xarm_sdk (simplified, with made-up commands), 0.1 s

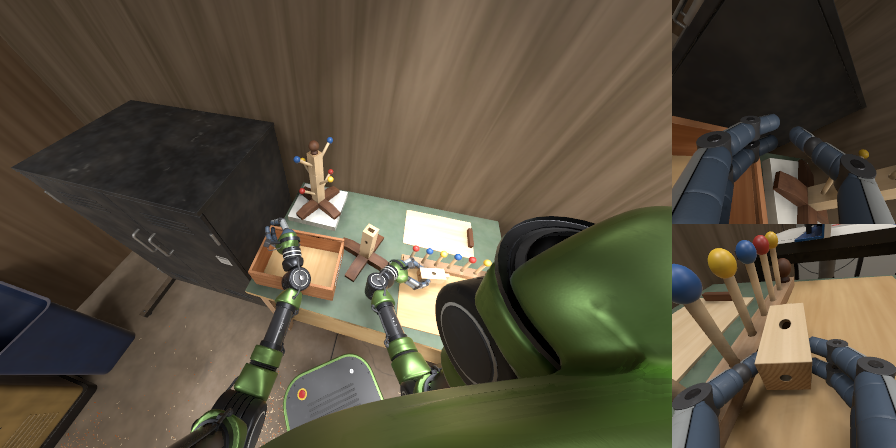R 325 -482 51, -29 -88 -37, -94 33 -6, 39, tips 0 -26 144, 12 30 146, -12 30 146. L 636 16 219, 92 31 -23, 37 -59 72, 10, tips 0 14 145, 12 -13 147, -12 -13 147. Camera 101 -28 882, 56 -21 -80, -36 -93 0
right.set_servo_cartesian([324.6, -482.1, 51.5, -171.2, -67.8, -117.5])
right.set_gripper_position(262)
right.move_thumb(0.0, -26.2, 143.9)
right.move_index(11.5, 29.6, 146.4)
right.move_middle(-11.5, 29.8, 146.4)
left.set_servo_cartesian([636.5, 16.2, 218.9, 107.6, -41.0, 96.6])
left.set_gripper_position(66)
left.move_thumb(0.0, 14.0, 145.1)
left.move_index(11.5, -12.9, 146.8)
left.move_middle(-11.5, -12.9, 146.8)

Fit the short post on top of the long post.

right.set_servo_cartesian([330.0, -459.6, 80.4, -169.5, -65.7, -119.6])
right.set_gripper_position(163)
right.move_thumb(0.0, 5.2, 130.2)
right.move_index(11.5, 0.7, 136.5)
right.move_middle(-11.5, 0.9, 136.5)
left.set_servo_cartesian([636.5, 16.2, 218.9, 107.6, -41.0, 96.7])
left.move_thumb(0.0, 14.2, 145.2)
left.move_index(11.5, -12.8, 146.2)
left.move_middle(-11.5, -12.8, 146.2)
